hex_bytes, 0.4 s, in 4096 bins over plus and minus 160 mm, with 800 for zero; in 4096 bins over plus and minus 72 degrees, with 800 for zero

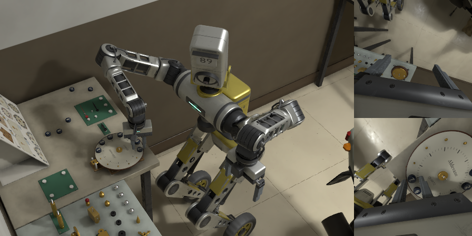R -145 1409 1260, 0 100 0, -99 0 -15, 32. L 206 1135 858, 0 100 0, 62 0 -78, 110. Base. Camera 1469, 1 70 71, 100 -1 0

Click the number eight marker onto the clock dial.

5A1C5A70980080391AAE9800800800800800800000800800800
